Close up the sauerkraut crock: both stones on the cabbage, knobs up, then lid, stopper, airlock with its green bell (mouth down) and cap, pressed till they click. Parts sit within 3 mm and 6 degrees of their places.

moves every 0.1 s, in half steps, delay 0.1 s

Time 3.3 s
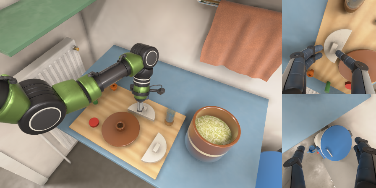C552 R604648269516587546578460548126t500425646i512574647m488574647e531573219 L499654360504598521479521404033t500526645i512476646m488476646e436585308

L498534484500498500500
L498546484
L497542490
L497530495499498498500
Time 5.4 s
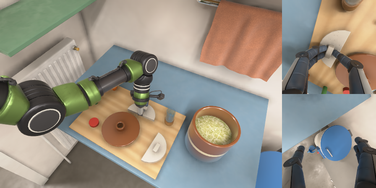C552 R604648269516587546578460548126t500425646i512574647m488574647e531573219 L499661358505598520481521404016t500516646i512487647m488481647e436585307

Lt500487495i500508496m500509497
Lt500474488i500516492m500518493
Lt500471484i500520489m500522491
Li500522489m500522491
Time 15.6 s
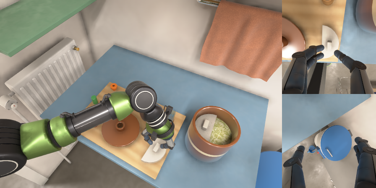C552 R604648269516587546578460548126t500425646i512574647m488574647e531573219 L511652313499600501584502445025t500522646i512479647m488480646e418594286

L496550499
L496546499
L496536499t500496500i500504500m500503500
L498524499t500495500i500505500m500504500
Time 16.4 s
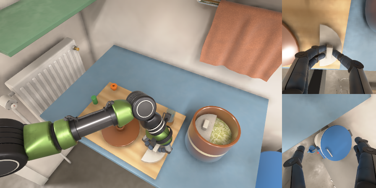C552 R604648269516587546578460548126t500425646i512574647m488574647e531573219 L511661313499600501584502445014t500516646i512485647m488485647e419594286

Li500500499m500506500
Lt500492497i500506498m500506498
Lt500478490i500515493m500514493
Lt500468482i500524489m500523488
Lt500467479i500526487m500525486
Lt500468480
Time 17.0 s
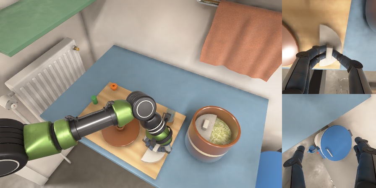C552 R605648269516587546578460548126t500425646i512574647m488574647e531573219 L511662313499600501584502445009t500513645i512487646m488487646e419594286

hold
Lt500469481m500526487
hold
L498494499
L500472500
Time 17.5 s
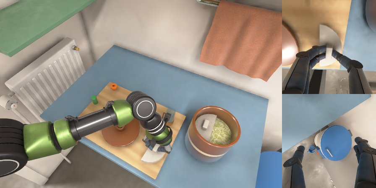C552 R604648269516587546578460548126t500425646i512574647m488574647e531573219 L511662313499600501584502445009t500513644i512487646m488487646e419594286

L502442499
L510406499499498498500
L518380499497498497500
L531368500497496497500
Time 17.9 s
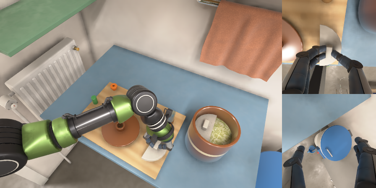C552 R604648269516587546578460548126t500425646i512574647m488574647e531573219 L512650313499600501584501446009t500513644i512486647m488487647e419594286

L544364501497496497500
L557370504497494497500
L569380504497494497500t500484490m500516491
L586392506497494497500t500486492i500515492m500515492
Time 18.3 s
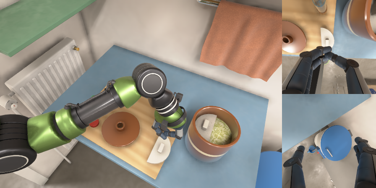C552 R604648269516587546578460548126t500425646i512574647m488574647e531573219 L519632314501600499585499448000t500497637i512498642m488498642e424593288

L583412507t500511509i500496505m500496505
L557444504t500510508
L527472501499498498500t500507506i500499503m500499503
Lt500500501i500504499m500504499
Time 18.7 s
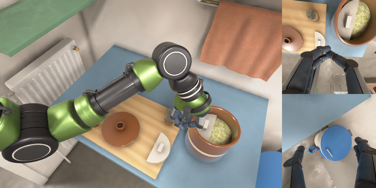C552 R605649269516587546578460548126t500425646i512574647m488574647e531573219 L532619314502600498586497450000t500502643i512495646m488495646e438588293

Lt500497499i500506497m500506497
Lt500501501i500502499m500502499
hold
L489514499t500504502i500499500m500499500
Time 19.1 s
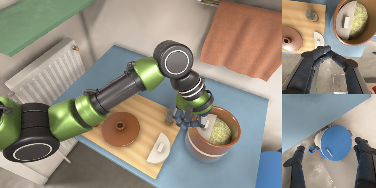C552 R604648269516587546578460548126t500425646i512574647m488574647e531573219 L532619314503600498587497450000t500502643i512496646m488496646e438588293

L477534498501500502500t500512502i500491500m500491500
L458560497501498502500t500519502i500484500m500484500
L443580496503498503500t500517501i500484500m500484500
L434594495503496503500i500490500m500490500
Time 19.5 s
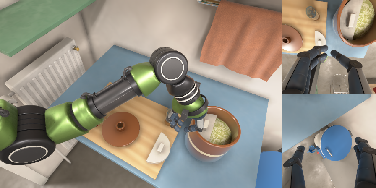C552 R605648269516587546578460548126t500425646i512574647m488574647e531573219 L527627314502600499587498451018t500519645i512484646m488484646e432590291

L434602495503496503500
L441600495503496503500t500501500
L451592496503498503500
L466576497
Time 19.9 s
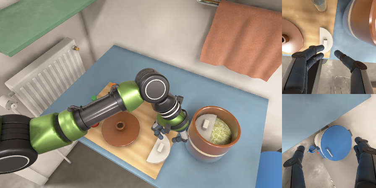C552 R604648269516587546578460548126t500425646i512574647m488574647e531573219 L518642313500600500588500452026t500522645i512479646m488479646e423593288

L477560498
L487540499
hold
hold
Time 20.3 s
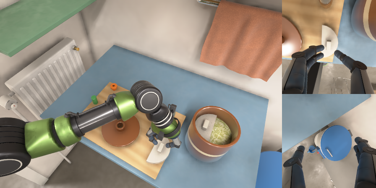C552 R604648269516587546578460548126t500425646i512574647m488574647e531573219 L515650313499600501588501452026t500522645i512479646m488479646e421593287

hold
hold
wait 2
L496516499501500502500
L496534501
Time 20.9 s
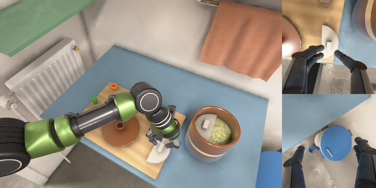C552 R604648269516587546578460548126t500425646i512574647m488574647e531573219 L515651313499600501588501452026t500522645i512479646m488479646e421593287

L496550501
L496556501
L496552501
L496542499
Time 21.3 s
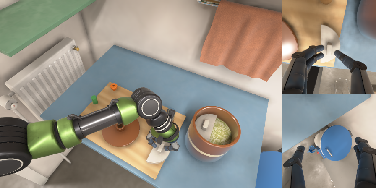C552 R604648269516587546578460548126t500425646i512574647m488574647e531573219 L515658313498600501588502452026t500522645i512479646m488479646e421593287

L496526499
L498514499
hold
hold
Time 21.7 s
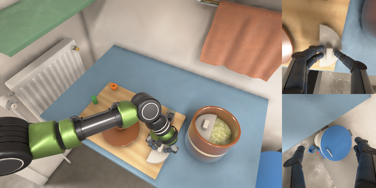C552 R604648269516587546578460548126t500425646i512574647m488574647e531573219 L515662313498600501588502452025t500522645i512479646m488479646e422593287

hold
Lt500501501
hold
L496500499
L496494499
L496492499t500496500i500504500m500504500
L498494501
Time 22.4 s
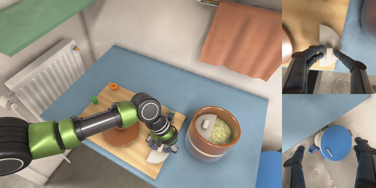C552 R604648269516587546578460548126t500425646i512574647m488574647e531573219 L515662313498600501588502452024t500521645i512480646m488480646e422593287

L498498501t500495500i500504500m500504500
Lt500496500i500504500m500504500
Lt500496500i500504500m500504500
Lt500501500i500504500m500504500
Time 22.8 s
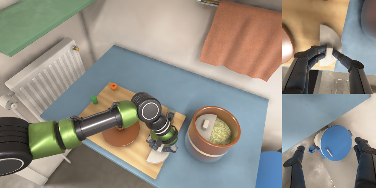C552 R604648269516587546578460548126t500425646i512574647m488574647e531573219 L515662313498600501588502452014t500516646i512485646m488485646e422593287

Lt500501500i500504500m500504500
Lt500493497i500504498m500504498
Lt500479490i500513494m500513494
Lt500469482i500521489m500521489
Lt500468481i500523488m500524488
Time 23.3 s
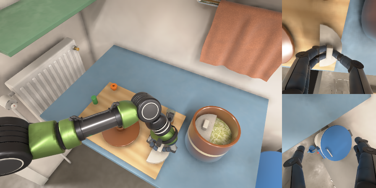C552 R604648269516587546578460548126t500425646i512574647m488574647e531573219 L515662313498600501588502452010t500514644i512487646m488487646e422593287

hold
Li500524488
Lt500470483
hold
L498480499
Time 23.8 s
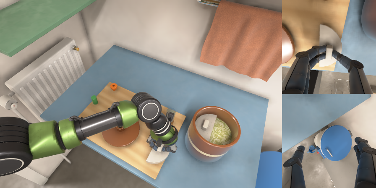C552 R604648269516587546578460548126t500425646i512574647m488574647e531573219 L515662313498600501588502452009t500513644i512487646m488487646e422593287

L498450501
L502412501499498498500
L508378506499498496500
L517358508497498497500
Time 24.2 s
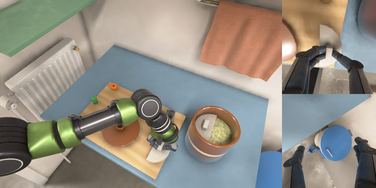C552 R605648269516587546578460548126t500425646i512574647m488574647e531573219 L515654313499600501588502453009t500513644i512487646m488487646e421593287

L530348511497500497500
L549352514497500497500
L572362514497500497500
L595380514497498495500
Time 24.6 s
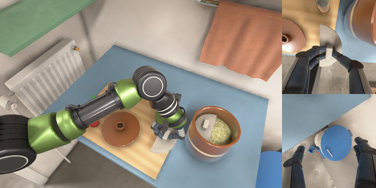C552 R604648269516587546578460548126t500425646i512574647m488574647e531573219 L521632315501600499588499453009t500513644i512487646m488487646e428591290

L615402513
L632428513497498495500
L643454509
L643480508498500494500
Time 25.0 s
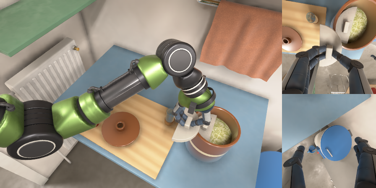C552 R605648269516587546578460548126t500425646i512574647m488574647e531573219 L536618317503600498589497454009t500513644i512487646m488487646e442586295

L634500506498500494500
L611514504
L585520500
L554518500
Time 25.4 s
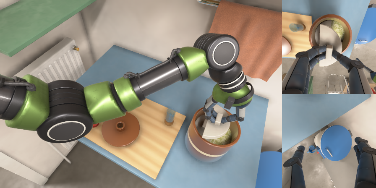C552 R605648269516587546578460548126t500425646i512574647m488574647e531573219 L560618318504600497588495454009t500513644i512487646m488487646e462573300

L527512501
hold
L500500500
Lt500471484
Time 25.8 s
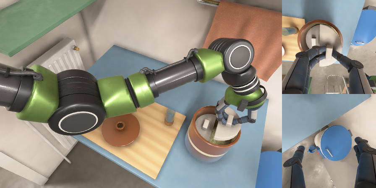C552 R605648269516587546578460548126t500425646i512574647m488574647e531573219 L565620318505600497588494454009t500513644i512487646m488487646e465570300

hold
hold
hold
L499514496502500499500
L501530496502500501500
